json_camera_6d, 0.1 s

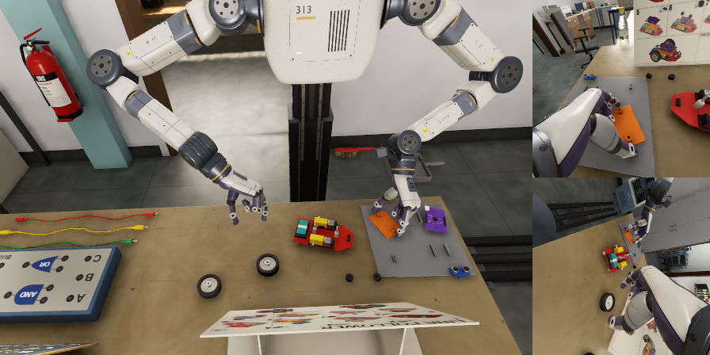R -43 106 848, 9 96 27, 99 -12 9, 39, tips 15 10 124, 15 84 126, 6 44 74, -10 40 66, -21 39 59. L 344 123 924, -37 79 49, -42 -61 67, 59, tips 15 4 125, 15 -97 125, 6 -44 74, -10 -40 66, -22 -39 60. Base. Camera 771, -7 -71 -70
{"right": {"position": [-0.043, 0.106, 0.848], "rotation": [-0.122, -0.257, 0.959, 0.989, -0.118, 0.094], "gripper": 0.039, "thumb": [0.015, 0.010, 0.124], "index": [0.015, 0.084, 0.126], "middle": [0.006, 0.044, 0.074], "ring": [-0.010, 0.040, 0.066], "little": [-0.021, 0.039, 0.059]}, "left": {"position": [0.344, 0.123, 0.924], "rotation": [-0.826, -0.043, -0.562, -0.423, -0.612, 0.669], "gripper": 0.059, "thumb": [0.015, 0.004, 0.125], "index": [0.015, -0.097, 0.125], "middle": [0.006, -0.044, 0.074], "ring": [-0.010, -0.040, 0.066], "little": [-0.022, -0.039, 0.060]}, "base": [0.000, 0.000, 0.000]}

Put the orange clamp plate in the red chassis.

{"right": {"position": [-0.043, 0.106, 0.848], "rotation": [-0.122, -0.257, 0.959, 0.989, -0.118, 0.094], "gripper": 0.039, "thumb": [0.015, 0.010, 0.124], "index": [0.015, 0.084, 0.126], "middle": [0.006, 0.044, 0.075], "ring": [-0.010, 0.040, 0.066], "little": [-0.022, 0.039, 0.059]}, "left": {"position": [0.344, 0.123, 0.924], "rotation": [-0.828, -0.043, -0.559, -0.421, -0.612, 0.670], "gripper": 0.047, "thumb": [0.015, -0.005, 0.125], "index": [0.015, -0.093, 0.125], "middle": [0.006, -0.043, 0.073], "ring": [-0.010, -0.040, 0.066], "little": [-0.021, -0.039, 0.060]}, "base": [0.000, 0.000, 0.000]}
